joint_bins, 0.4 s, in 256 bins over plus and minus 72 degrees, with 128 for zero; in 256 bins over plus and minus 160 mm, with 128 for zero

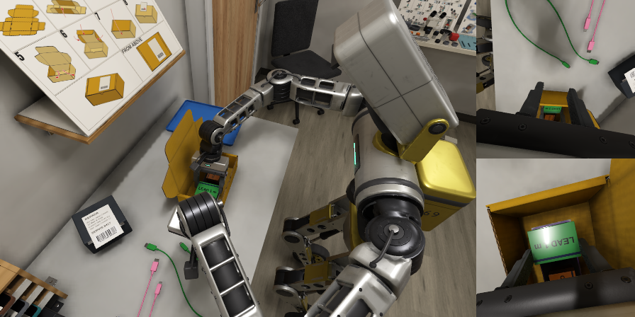R joints 86 14 -97 74 -84 68 -32, 496 22 42, -1 26 -96, 100 1 0, 74. L joints 65 59 -45 111 -94 101 -44, 438 254 178, 17 -20 -96, 98 1 17, 41. Torso joints 380. Base. Camera 301 491 770, 14 -64 -75, -96 -26 5

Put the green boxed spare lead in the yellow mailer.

128 128 128 127 128 128 128 194 128 128 128 128 128 128 128 94 128 128 128 128
